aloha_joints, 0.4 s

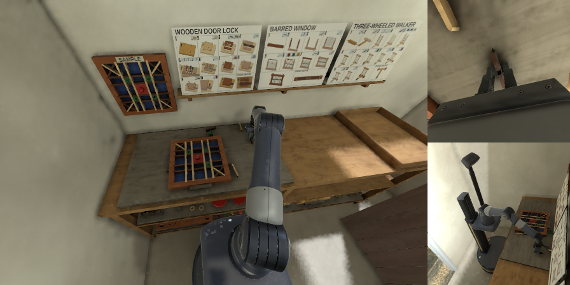R joints 20 76 35 0 68 -19, 673 -224 40, 1 0 -100, -3 -100 0, 20. Torso joints 545. Base. Head -8 48. Camera 20 141 769, 66 -10 -74, -15 -99 0
[0.353, 1.335, 0.607, 0.009, 1.191, -0.328, 0.19, 0.545, 0.000, 0.000, 0.000, -0.148, 0.836]

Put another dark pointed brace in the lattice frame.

[0.350, 1.331, 0.615, -0.001, 1.186, -0.321, 0.00, 0.545, 0.000, 0.000, 0.000, -0.148, 0.836]
